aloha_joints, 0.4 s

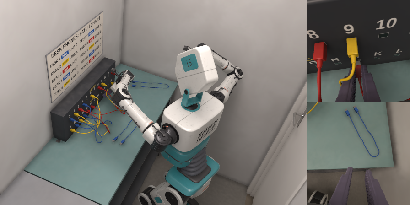R joints 88 81 -50 124 99 -101 32, 396 -347 214, 40 8 -91, 20 -98 0, 28. L joints 106 2 -118 64 80 -68 89, 673 62 66, 54 21 -82, 37 -93 1, 13. Torso joints 305. Camera -560 1135 1472, 46 -59 -66, -72 -68 12
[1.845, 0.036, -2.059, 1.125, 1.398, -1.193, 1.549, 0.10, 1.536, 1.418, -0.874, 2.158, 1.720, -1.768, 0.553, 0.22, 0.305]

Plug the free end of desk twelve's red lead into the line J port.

[1.828, 0.029, -2.054, 1.073, 1.400, -1.184, 1.508, 0.00, 1.535, 1.415, -0.875, 2.156, 1.718, -1.768, 0.553, 0.22, 0.305]
